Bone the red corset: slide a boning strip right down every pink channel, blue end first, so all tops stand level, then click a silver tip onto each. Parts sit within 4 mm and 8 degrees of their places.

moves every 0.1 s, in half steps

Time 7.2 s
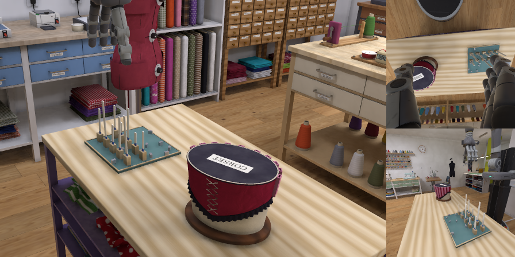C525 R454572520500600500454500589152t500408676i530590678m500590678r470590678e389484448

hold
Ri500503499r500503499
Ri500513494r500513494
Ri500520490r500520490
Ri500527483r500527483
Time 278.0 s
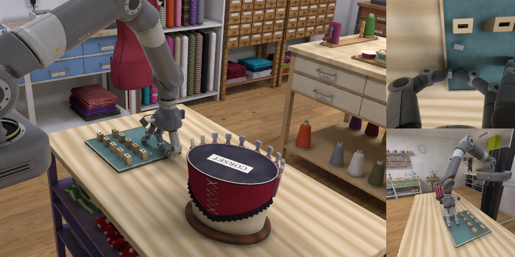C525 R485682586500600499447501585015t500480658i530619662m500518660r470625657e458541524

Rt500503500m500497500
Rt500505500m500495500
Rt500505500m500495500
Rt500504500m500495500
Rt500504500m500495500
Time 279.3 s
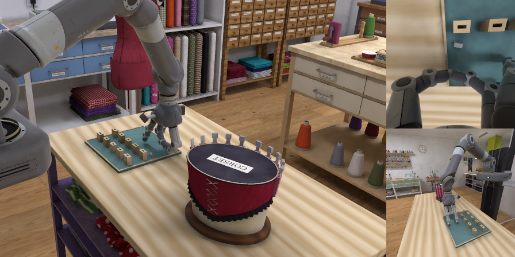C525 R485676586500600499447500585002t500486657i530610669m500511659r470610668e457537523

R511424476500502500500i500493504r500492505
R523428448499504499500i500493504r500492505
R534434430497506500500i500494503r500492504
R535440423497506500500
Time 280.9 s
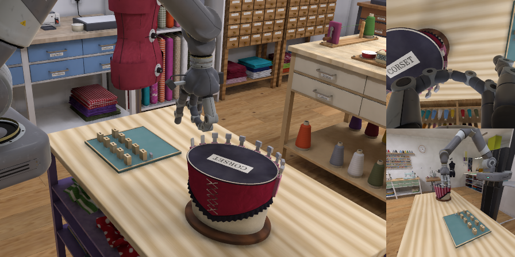C525 R512629526504600495460506591002t500486657i530596676m500511659r470594676e448499481

R505506490
R503502497
R501500499
hold
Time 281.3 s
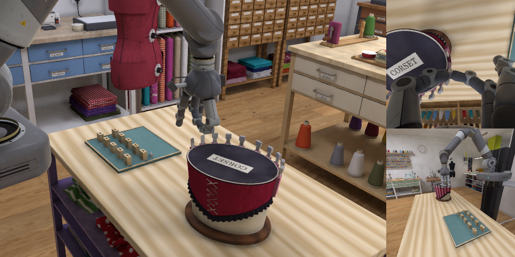C525 R512630524504600494460507591002t500486657i530596676m500511659r470594676e448500480

hold
R500504500
R501508499
R501510499
R501510499
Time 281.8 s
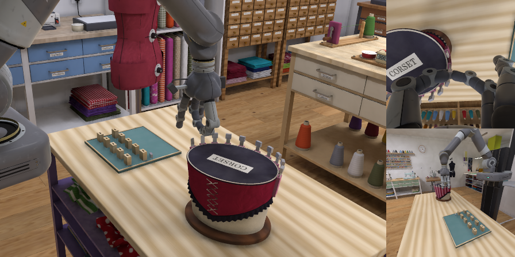C525 R513631524504600494460507591002t500486657i530596676m500511659r470594676e449500481

R499510499
R499510499
R500510500
R501510499
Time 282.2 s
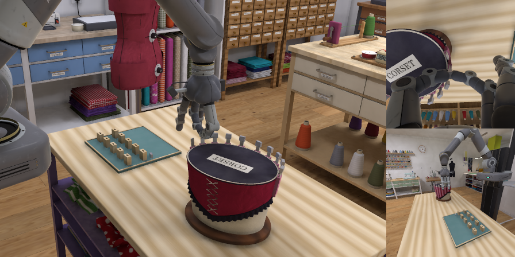C525 R512633524504600494460507591002t500486657i530596676m500511659r470594676e450501481

R501512499
R501514499
R500514497
R500516497
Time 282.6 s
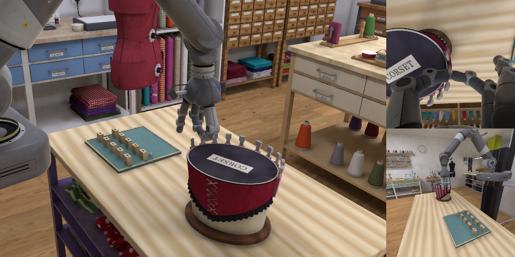C525 R513635524504600494460507591002t500486656i530596676m500511659r470594676e451502482

hold
hold
R500500500
hold
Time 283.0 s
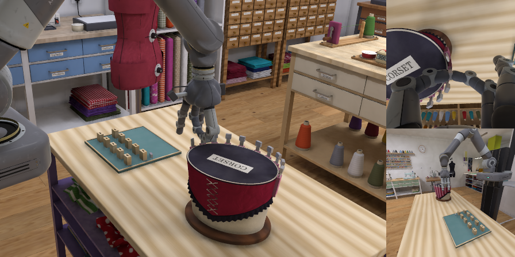C525 R513635524504600494460507591002t500486657i530596676m500511659r470594676e451502482

hold
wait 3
R500498500t500504498m500492496
Rt500500499m500499500
R500496500t500499500m500501500
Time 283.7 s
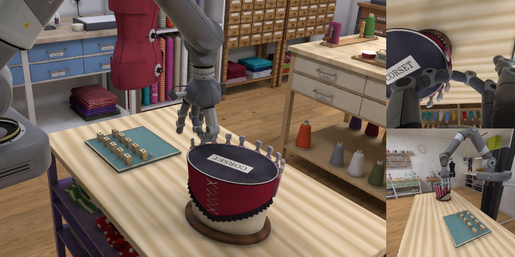C525 R513635524504600494460507591003t500485657i530596676m500512659r470594676e451502482

R500496500t500498500m500502500
R499488501t500496499m500503499
R496478504t500492500i500508496m500508500r500509496
R485472519t500492500i500517490m500509500r500519490
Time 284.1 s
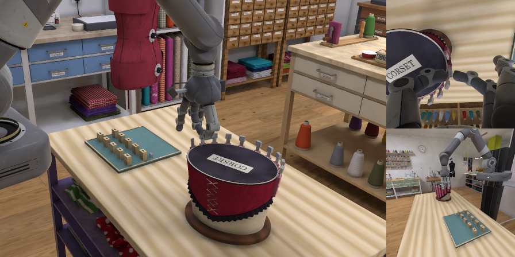C525 R512633524504600494460507591012t500481657i530598675m500516659r470596675e450501481

R473478539t500495501i500520487m500506501r500518490
R458502558500500500500i500516489r500516490
R449528569503500500500i500513490r500513491
R446542575r500510492
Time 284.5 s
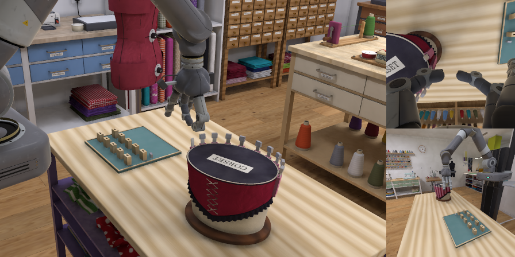C525 R504633536504600495460506592023t500476657i530619661m500522660r470618662e447501486

R445544573503498503500i500505496r500506495
R445546573r500503497
R447544572i500501499
R447544572503500500500
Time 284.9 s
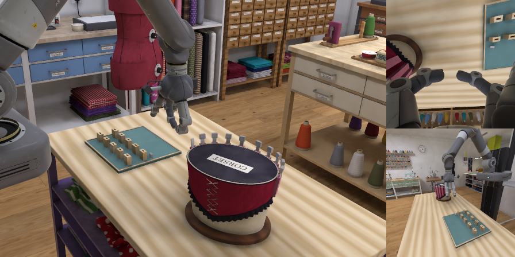C525 R492643552502600496460505591023t500476658i530624657m500522660r470622659e448506497

R447546572504500502500
R448546570504498502500
R448548570r500503497
R449552569504498502500
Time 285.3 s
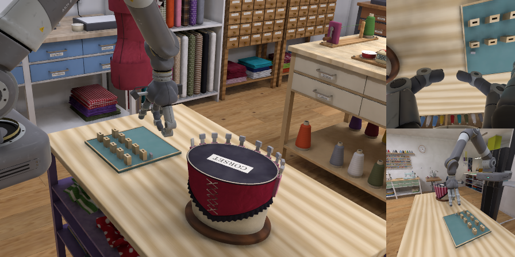C525 R481653568501600497459503591023t500476658i530624657m500522660r470620661e448513508

R453556563
R461560552504500502500r500503497
R469562540
R482548522r500506494
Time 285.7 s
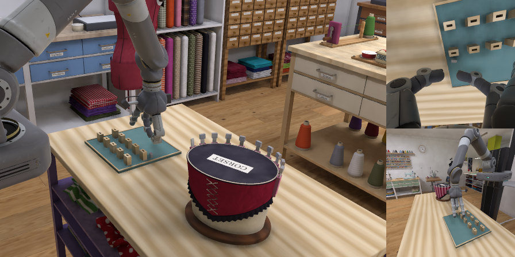C525 R472666580500600499459501591023t500476658i530624657m500522660r470618663e449524519

R496530507r500507494
R500514500
Rr500505496
Rr500503497
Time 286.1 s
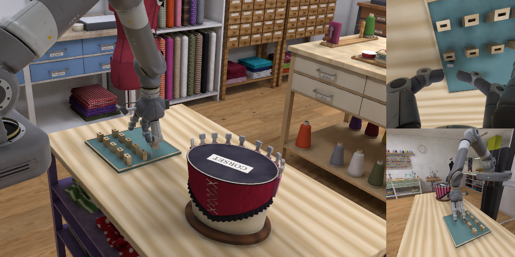C525 R471671581500600499459501591023t500476658i530624657m500522660r470624658e449526521

Rr500501499
R501500499
R503510500
R504522502
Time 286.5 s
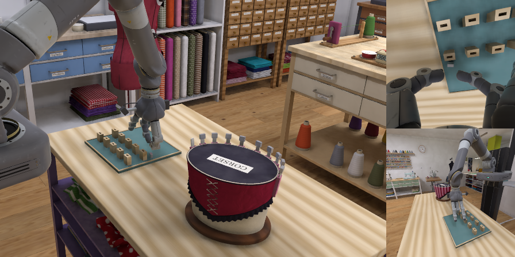C525 R472671581500600500459500591023t500476658i530624657m500522660r470625657e449527522

R501532501
R501536501501498499500
R500534500
R500526500
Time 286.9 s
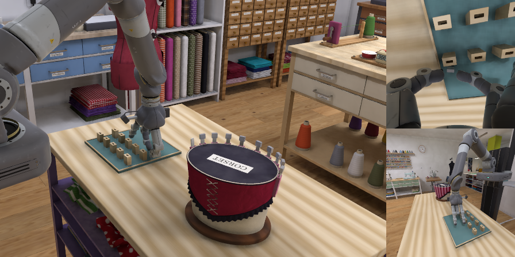C525 R472679582501600500458500591023t500476658i530624657m500522660r470625657e451532524

R500518500
R500512500
hold
R500502500
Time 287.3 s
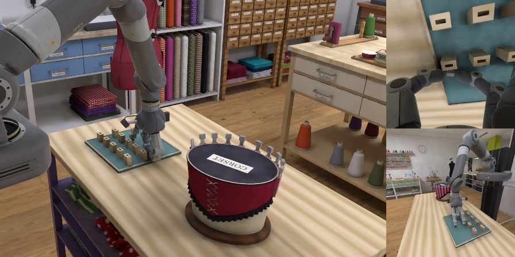C525 R472682582501600500458500591023t500476658i530624657m500522660r470625657e451534525

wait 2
Rt500504500m500496500
Rt500505500m500495500
Rm500495500
Rt500504500m500495500
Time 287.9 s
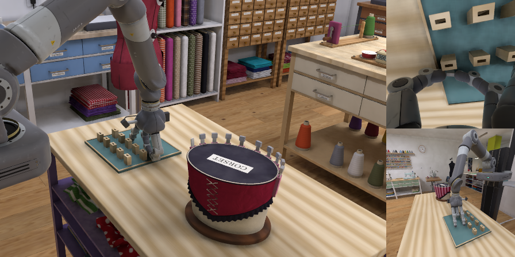C525 R472682582501600500458500591015t500479658i530624657m500518660r470625657e451534525

Rt500500501m500499500
Rt500500499i500499501m500498498r500499501
Rt500501498i500494505m500495497r500495504
Rt500503497i500493506m500493496r500493506
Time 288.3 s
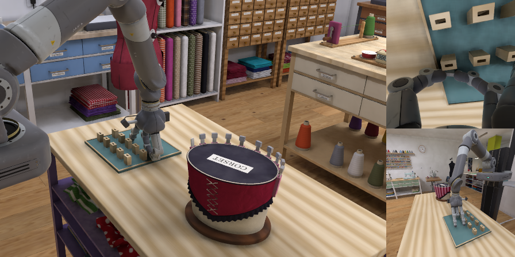C525 R472682582501600500458500591013t500480658i530623659m500516659r470623658e451534525

Ri500492506r500493506
R500490500t500504499i500492506m500494498r500492506
R500476500t500504499i500492506r500492506
R500454500i500492505r500492506
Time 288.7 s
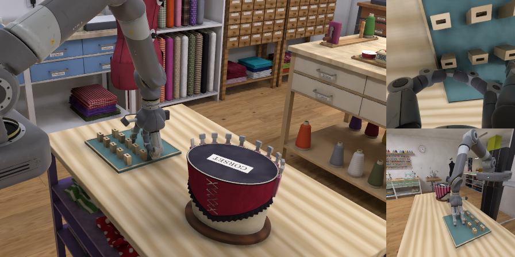C525 R472680582501600500458500591011t500480657i530613666m500515659r470613666e451532525

R500440500500502500500t500505498i500492505m500493497r500492505
R503444506503510503500i500492505r500493504
R505460514507518504500i500492505r500496502
R512482527510524505500i500492504r500495503
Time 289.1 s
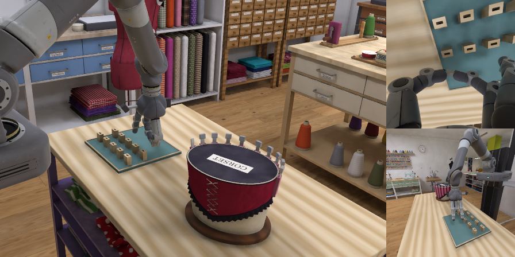C525 R472668583500600503465497593011t500480657i530603672m500515659r470605672e450525520

R513502537513528505500i500494503r500494503
R513516537513528505500
R512524533511526503500i500496502
R509536522510522502500r500496501
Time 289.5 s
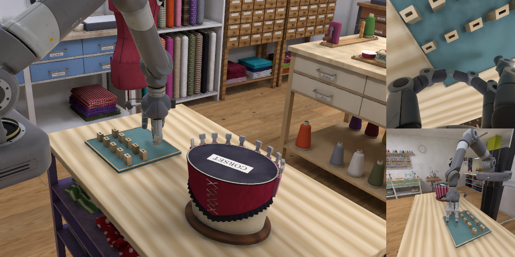C525 R475671591498599512485488598011t500481657i530597676m500515659r470599675e452529521

R502546511508514500500
R501546504504506499500r500497501
R500536500501502499500
R500524500
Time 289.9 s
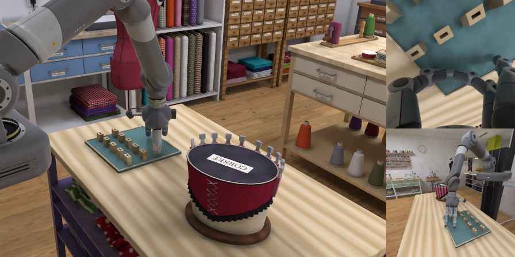C525 R476680593499599515492485599011t500481657i530595676m500515659r470595676e453535524

R499514499
R500508500
hold
hold
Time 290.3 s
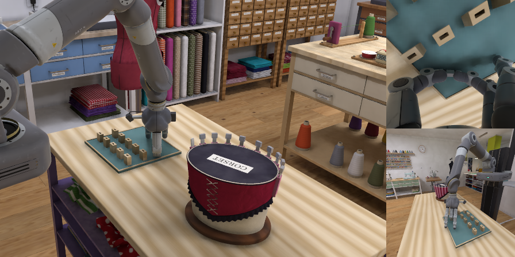C525 R476682593499599515492485599011t500481657i530595676m500515659r470595676e454537525

R500502497
Rt500503499m500494498
Rt500501500m500498500
Rt500499500m500501500
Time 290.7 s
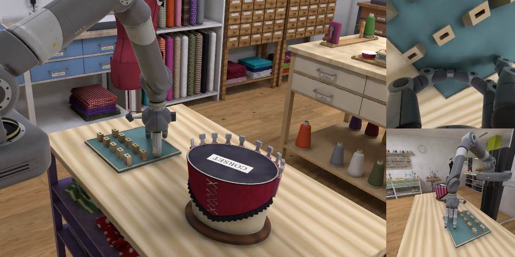C525 R476682593499599515492485598012t500481657i530595676m500516660r470595676e454536525

Rt500498500m500502499
Rt500496500m500502499
Rt500495501m500503500
Rt500494501i500515492m500505500r500514493
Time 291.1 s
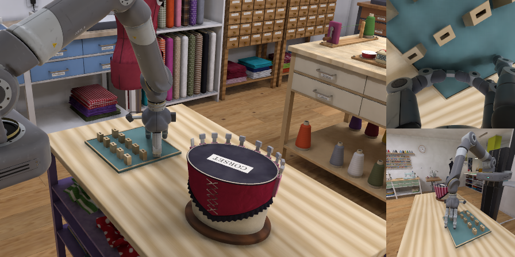C525 R476682593499599515492485599017t500478657i530595676m500519660r470595676e454537525

Rt500494501i500517491r500517491
Rt500494501i500516490r500516490
Rt500495502i500514490r500516489
R500498500i500513490r500513491
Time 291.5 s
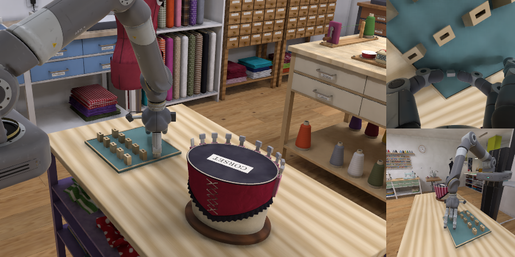C525 R476682593499599515492485599025t500474657i530614666m500523660r470615665e454536525

R499488499i500510492r500509493
R500476497t500497502
R501462501500504500500t500502500r500503497
R501456501500508500500i500502499
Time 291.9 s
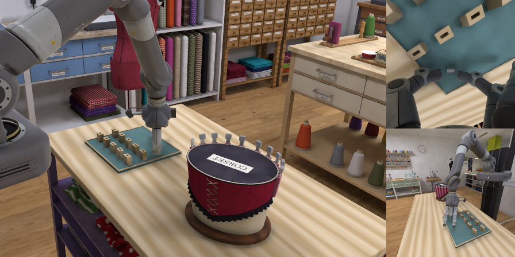C525 R476677593500599515493485599028t500471659i530624658m500523660r470622659e453533523

R499468501499520501500t500503499
R497484500497530500500r500504496
R499492501497534500500
R499492501496536501500t500501500
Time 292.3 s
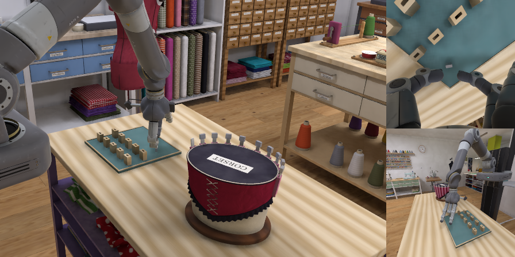C525 R475672593502599514513486598026t500474658i530624658m500523660r470622659e447529525

R503492500496536501500
R501492501496536501500
R500492500496536501500
R499490499497536500500
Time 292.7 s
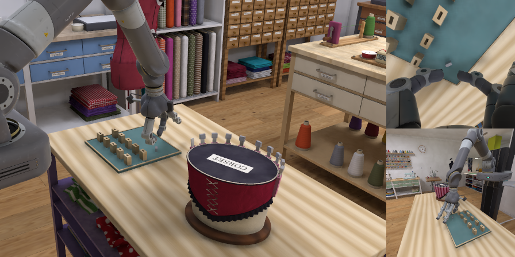C525 R476671593504599510540490591025t500474658i530624658m500523660r470622659e442528528

R500490500497536500500
R501490501496536501500
R501490501496536501500
R500492500497536503500
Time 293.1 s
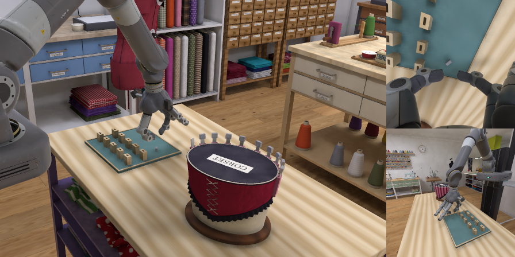C525 R476668593506600506564492576025t500475658i530624658m500523660r470622659e437528531

R500494500497534503500
R503496500497534503500
R501498501499536501500
R500500500499536501500
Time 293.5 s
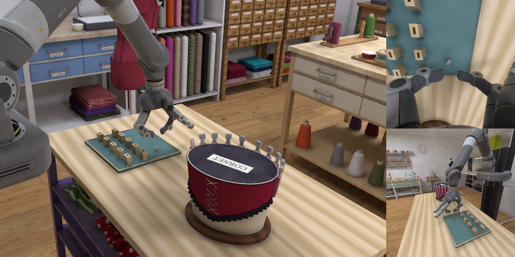C525 R476667593505600503583495556025t500475658i530624658m500523660r470622659e434529533

R500502500497536503500
R500502500498536504500
R501504499500534503500
R500504500500534503500
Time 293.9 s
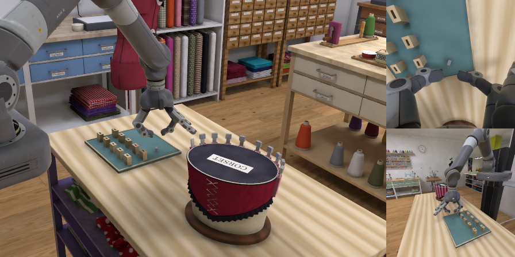C525 R476668593503600500595497531025t500475658i530624658m500523660r470622659e432530535

R501506501498536504500
R503508500498534504500
R501510499500528503500
R499510499500518500500
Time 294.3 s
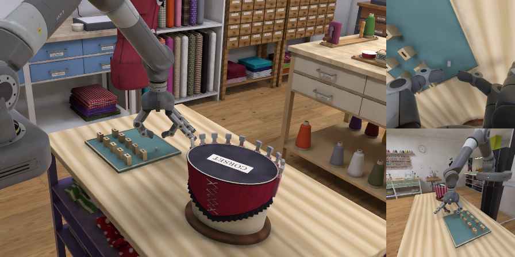C525 R476670593500600499600500506025t500475658i530624658m500523660r470622659e431533537

R499506501500508500500
R500502500
hold
hold
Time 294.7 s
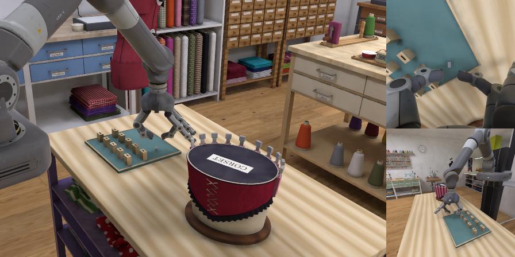C525 R476671593500600499600500502025t500475658i530624658m500523660r470622659e431534538

R497510500500498500500t500504500m500496501r500503498
R497522497500496500500t500501499i500500499m500498499r500502498
R497534497t500503498i500498502m500495498r500499501
R499538499t500499500i500502498m500499500r500501499
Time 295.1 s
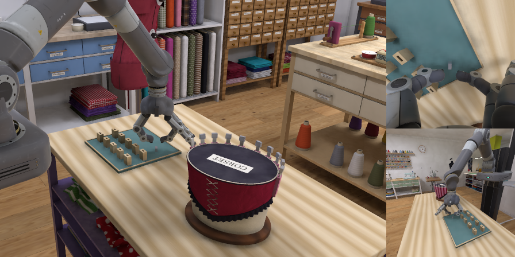C525 R476675592500600499600500504020t500477657i530621660m500520659r470624658e432536539

R500534500t500501500i500502498m500497500r500499501
R500526500t500502501i500504496m500500501r500501499
R500518500t500501500i500503497m500499500r500502498
R501514499t500503499i500501499m500496499r500499500
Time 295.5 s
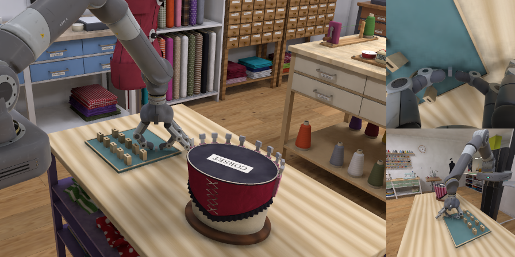C525 R476681592500600499600500504017t500478658i530621661m500518659r470622659e433540540

Rt500501500i500504496m500499500r500502498
R500502500m500501501r500505496
Rr500503497
Ri500503497r500504496
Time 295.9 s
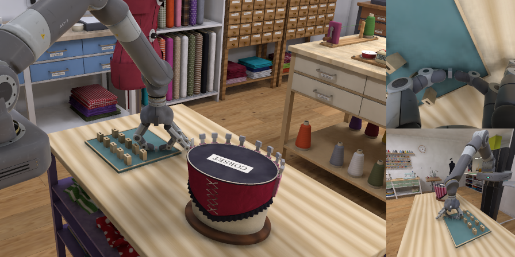C525 R476682592500600499600500504015t500479657i530620661m500517660r470622659e433541540

Rt500504500i500505496m500496500r500502498
Rt500505500m500495500
Rt500505500m500495500
Rt500504500m500495500
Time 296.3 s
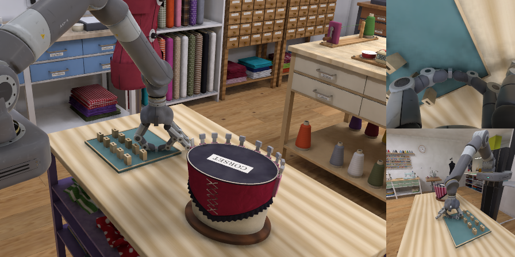C525 R476682592500600499600500504008t500483658i530622659m500514660r470625657e433541540

Rt500504500m500495500
Rt500500499m500497498
Rt500504497i500499501m500492495r500495505
Rt500507495i500495504m500486491r500493506
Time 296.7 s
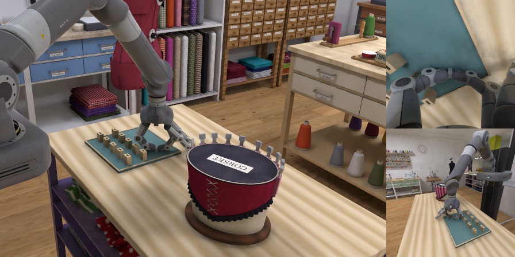C525 R476682592500600499600500504004t500484657i530623659m500512660r470624658e433541540

R500498500t500509495i500491507m500485491r500493506
R500488500t500510495i500492507m500485491r500492506
R500472500i500492506r500492506
R501450499i500492505r500492506
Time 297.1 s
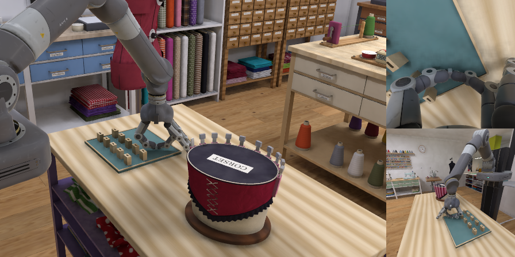C525 R476679593500600500600500504002t500485657i530614666m500510659r470614666e433539540

R502434496i500495503r500492505
R506422483500502500500r500492505
R513422464499508499500
R522424450499518496500i500505497r500493504
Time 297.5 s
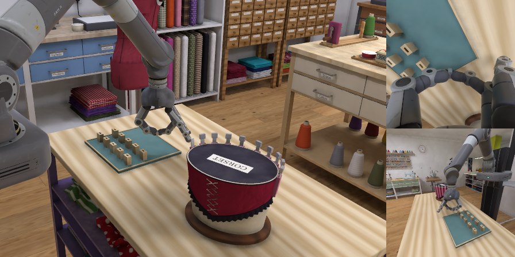C525 R477663588501600500600499501002t500485657i530603673m500510659r470605672e430527534

R525426441499526496500
R525426439499528496500
R525428436499526496500m500485492r500497501
R528430433497524494500
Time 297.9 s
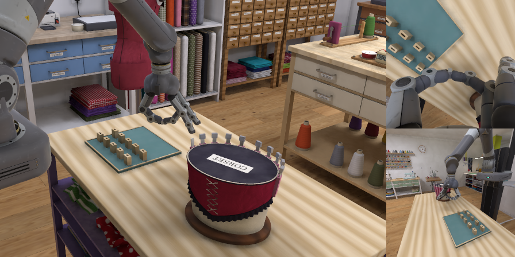C525 R483647575505600500598495482002t500485657i530608671m500510659r470599675e425513524

R529432432496524496500r500497501
R529436429496524496500r500496501
R531442425497524494500
R532450420496524496500
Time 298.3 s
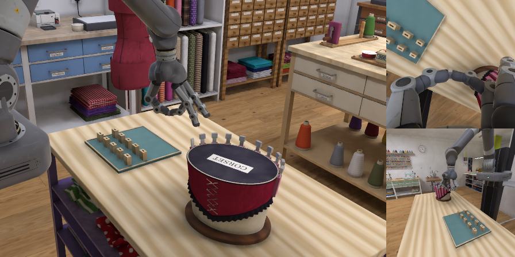C525 R489633559509600497593491464002t500485657i530608670m500511659r470594676e421503514

R534460416496522496500
R538472412496522496500
R539480409496522496500
R539492409496524496500
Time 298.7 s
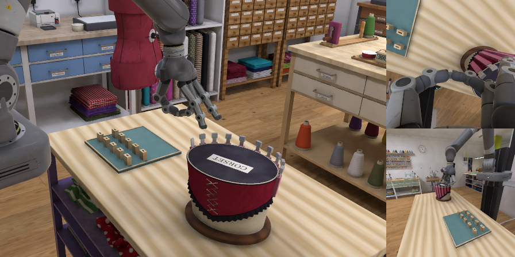C525 R497626540511599494585487449002t500485657i530608670m500511659r470594676e420497506

R539500409496524496500
R535508418496522496500
R531512430497520497500
R520516454497512497500
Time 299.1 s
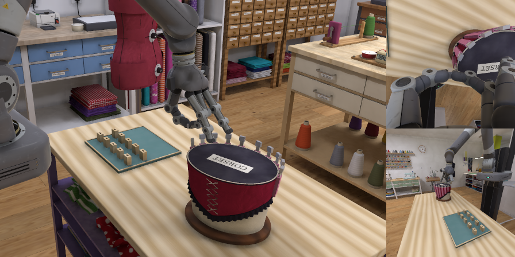C525 R504627522512599490575484435002t500485657i530608670m500511659r470594676e423497503

R511518476499506499500
R503512492
hold
R500500500499500499500
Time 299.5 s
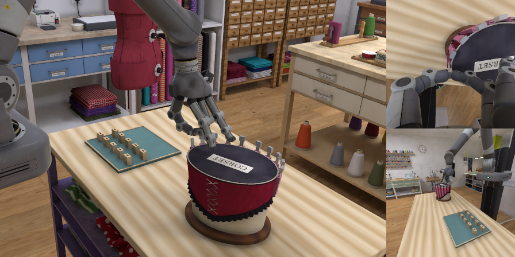C525 R506630518512599489573484433002t500485657i530608670m500511659r470594676e425498504

hold
hold
R500500500
R499504501499500501500
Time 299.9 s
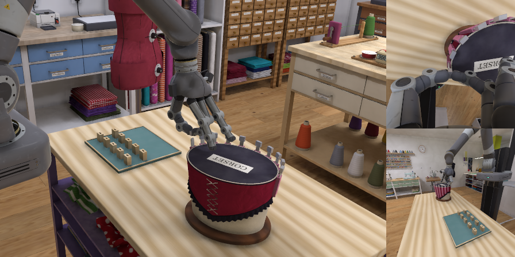C525 R506630518513599488573483433002t500485657i530608670m500511659r470594676e425498504

R499508501
R500510500497500500500
R499510499
R500510500
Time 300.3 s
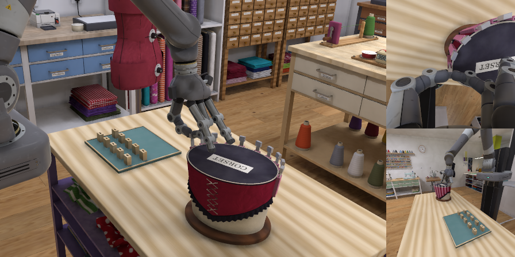C525 R505632518512598487573482434002t500485657i530608670m500511659r470594676e425499506

R501510499
R501510499
R500512500
R500512500
